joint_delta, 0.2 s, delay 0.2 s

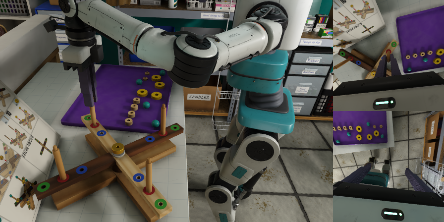R joints 141 38 -92 115 -41 98 -100, 277 -128 347, 0 0 -100, 0 -100 0, 128. L joints 91 67 -78 84 -91 103 24, 476 452 163, 0 1 -100, 12 -99 -1, 14. Torso joints 384. Base. Camera 102 991 568, 22 -79 -57, -95 -29 3

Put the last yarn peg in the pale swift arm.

L495502499502499494500499 B500500500
